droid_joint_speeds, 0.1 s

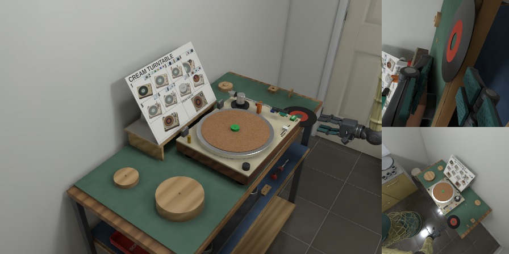R joints 117 38 -16 121 -37 88 83, 647 -523 41, 99 -5 -15, -15 1 -99, 44. Torso joints 718. Base. Camera 391 928 1042, 45 -66 -60, -83 -56 -1

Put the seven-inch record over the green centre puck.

[-0.08, -0.02, 0.13, -0.23, 0.06, -0.16, 0.06, 0.60, 0.001, 0.000, 0.000, 0.00]
